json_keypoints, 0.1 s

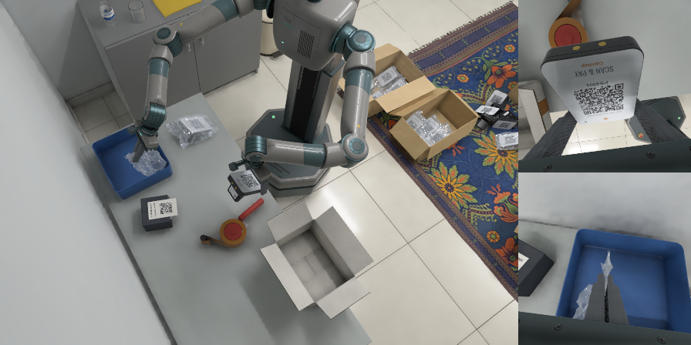R 870 -258 134, 49 -18 -85, -34 -94 0, 2. L 669 214 212, -4 2 -100, -34 -94 0, 96. Base. Camera 1225 595 1624, -37 -25 -89, -61 79 4
{"right": {"points": [810.7, -236.6, 236.0, 873.4, -248.0, 133.8, 865.8, -268.7, 133.8]}, "left": {"points": [673.9, 212.0, 332.2, 649.4, 159.6, 212.2, 688.6, 268.3, 212.4]}, "base": [0.0, 0.0, 0.000]}

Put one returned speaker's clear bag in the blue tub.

{"right": {"points": [829.0, -243.2, 190.2, 891.9, -255.4, 88.2, 885.1, -274.2, 88.2]}, "left": {"points": [679.5, 283.5, 340.4, 656.8, 238.9, 220.5, 690.4, 332.7, 220.6]}, "base": [0.0, 0.2, 0.000]}
